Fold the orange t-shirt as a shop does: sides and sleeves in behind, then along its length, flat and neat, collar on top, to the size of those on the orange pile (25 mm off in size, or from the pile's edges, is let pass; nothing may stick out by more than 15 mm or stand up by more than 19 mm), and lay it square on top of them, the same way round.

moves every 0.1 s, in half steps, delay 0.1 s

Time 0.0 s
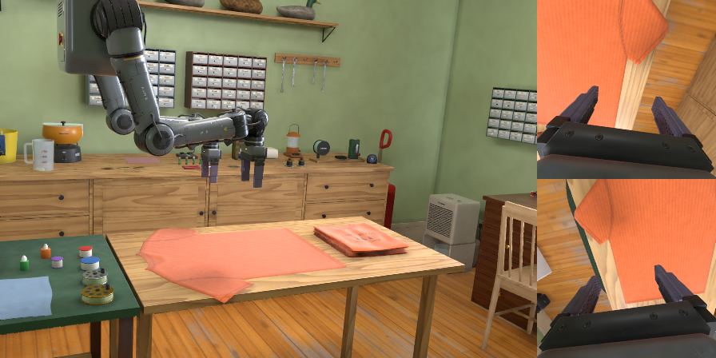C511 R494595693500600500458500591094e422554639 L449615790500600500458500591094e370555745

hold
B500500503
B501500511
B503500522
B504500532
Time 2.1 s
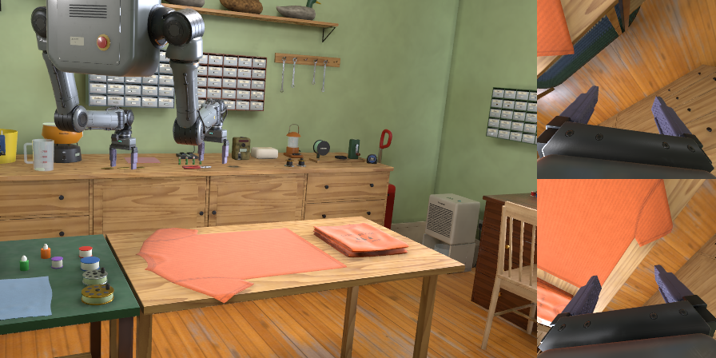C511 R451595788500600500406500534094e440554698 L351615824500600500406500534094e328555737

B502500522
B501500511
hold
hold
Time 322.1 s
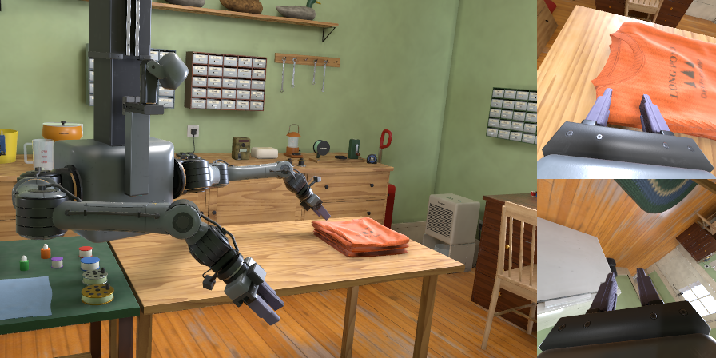C511 R515631523571570507520470593037e391580515 L574651807565570530542500409050e459604760

hold
hold
hold
L499500502
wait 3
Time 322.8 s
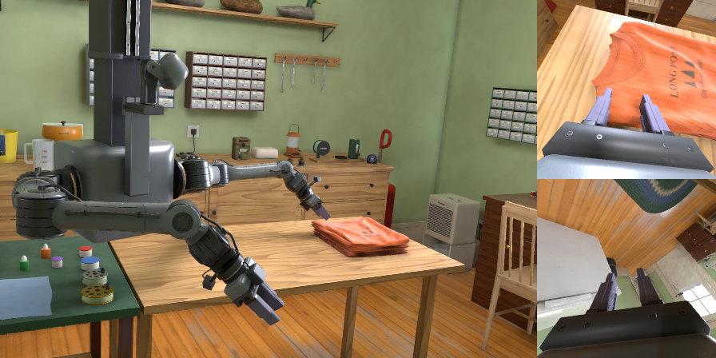C511 R515631523571570507520470593037e391580515 L574651807565570530542500409050e459603760

L496502505 B500500499
L489502512500498500500 B500500496
L480500520500496500500 B500500492
L472500529500496500500 B500500488
L463500538500494500500 B500500485
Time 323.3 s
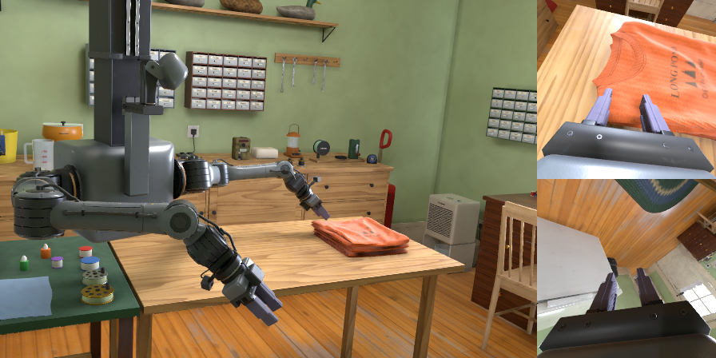C511 R513631521571570507521470593037e389580516 L573651808565570531543500409050e459603760

L459500542500492500500 B500500482
L456500548500492500500e473502501 B500500481
L454500549500492500500e477504502 B500500480
L453500548500492500500 B500500480
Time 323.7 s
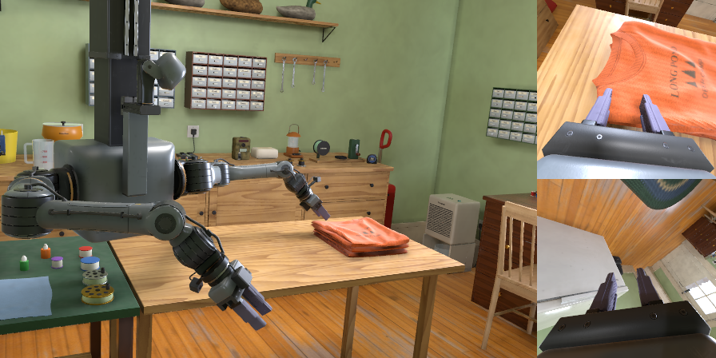C511 R507630515571570503526470592037e383579516 L573651808565570530542500409050e460603757

L457500544500494500500 B500500481
L461500542500494500500 B500500483
L469500535500494500500 B500500486
L477498526500496500500 B500500489
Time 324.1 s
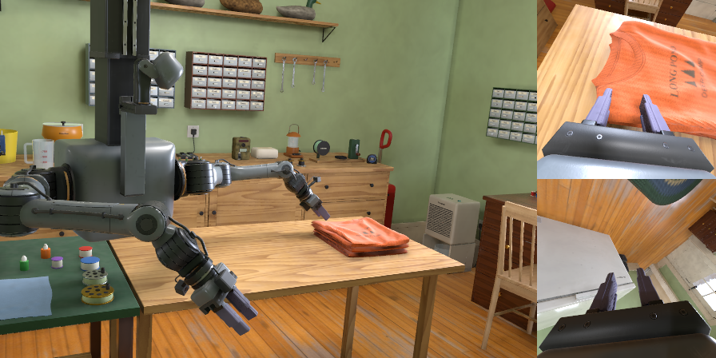C511 R499631509571570499531470590037e375579517 L574651807565570530542500409050e461602754

L484498517500496500500 B500500493
L494500508
hold
B499500500
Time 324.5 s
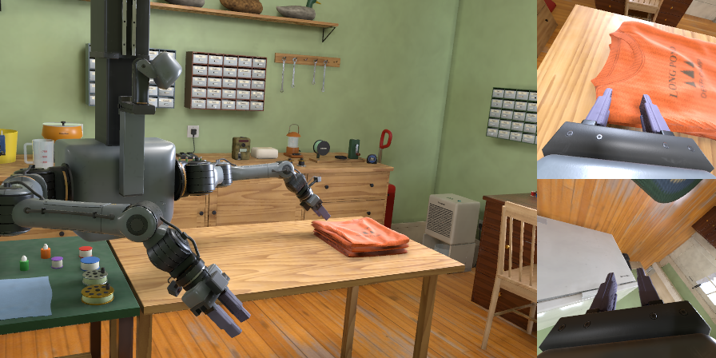C511 R496631506571570497533470590037e372579518 L574651807565570530542500409050e462601753

L502500496 B498500500
L501500494 B497501500
L502500492 B496501500
L505500491 B495501500
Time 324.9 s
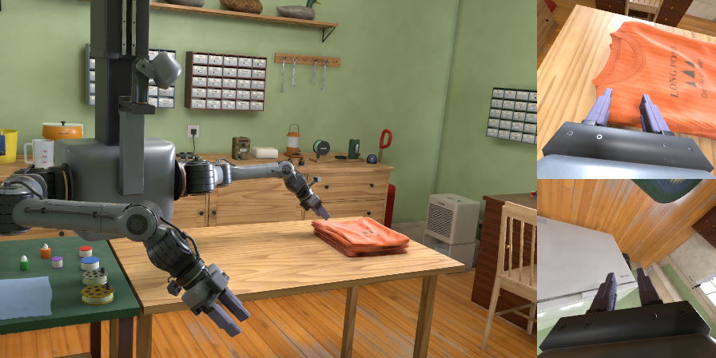C511 R496631507571570497533470590037e372579518 L573651807565570530542500409050e462602753

L506500489 B494501500
L506500488 B493501500
L507500486e501508498 B492501500
L508500484e499512497 B491502500
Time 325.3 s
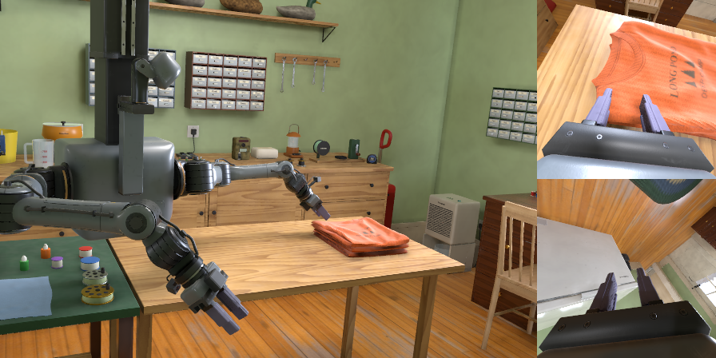C511 R495631509571570497533470590037e371579521 L574651807565570530542500409050e460602756

L507500483 B491502499
L507500481 B490502500
L508500480 B489502500
L508500480 B489502500
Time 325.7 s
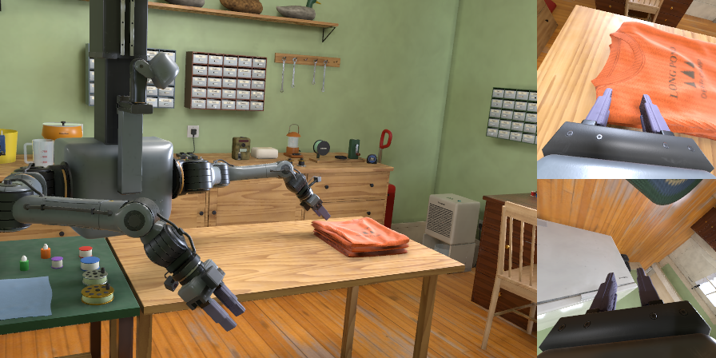C511 R493630513571570497533470589037e369580525 L574651807565570530542500409050e459603759

L511500479 B488502500
L513500475 B487502500
L511500474 B487502500
L510500476 B487502500
